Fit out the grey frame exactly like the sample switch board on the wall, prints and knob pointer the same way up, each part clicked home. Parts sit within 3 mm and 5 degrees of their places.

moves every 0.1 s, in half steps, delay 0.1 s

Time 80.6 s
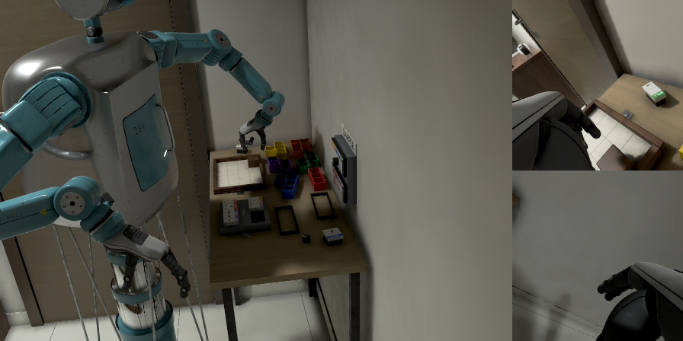C525 R440650449500600500598500478096t515488623i521606624m504606625e344611450 L480689705506597522597499476034t515487624i515419626m506456574e456589678

L459500601508510500500
L457502600508510500500
L457506592506508499500
L466514567504506499500
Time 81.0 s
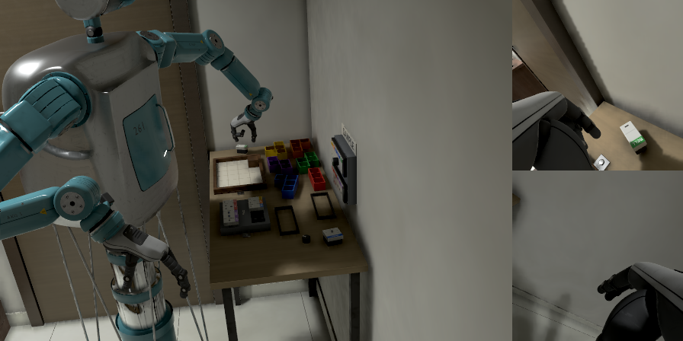C525 R440650449500600500598500478096t515488623i521606624m504606625e344611450 L471689726508596526595500470034t515487624i515419626m506456574e451590681

L480520537504504499500
L493516514
hold
hold
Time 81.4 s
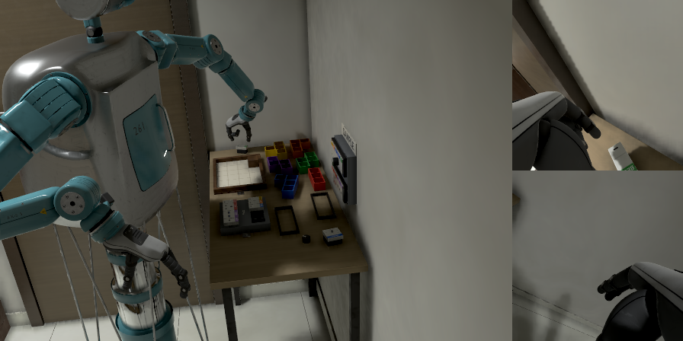C525 R440650449500600500598500478096t515488623i521606624m504606625e344611450 L468692731509596528595501468034t515487624i515419626m506456574e452593680

hold
L501522512
L503542522
L502542516
L501530506
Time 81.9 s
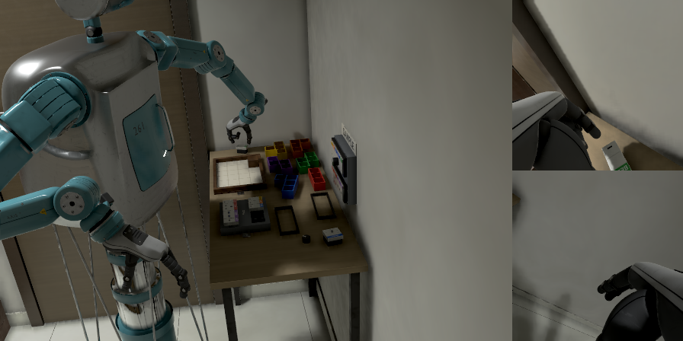C525 R440650449500600500598500478096t515488623i521606624m504606625e344611450 L469698734509596527595501468034t515487624i515419626m506456574e454602675

L498520500
L500514500
L500508500
hold
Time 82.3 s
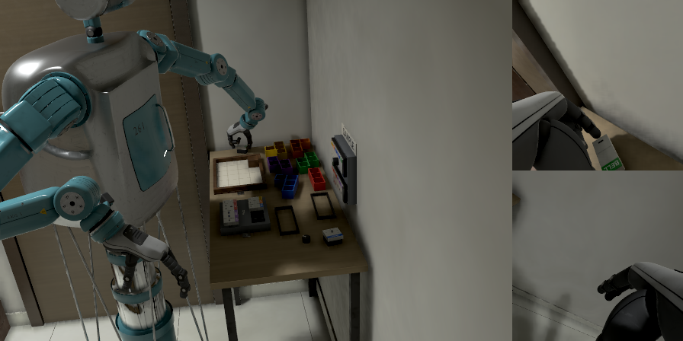C525 R440650449500600500598500478096t515488623i521606624m504606625e344611450 L469702734509596527595501468034t515487624i515419626m506456574e455607672

hold
hold
Lt500497500i501503500
Lt500495500i501505500
Lt500495500i500505500
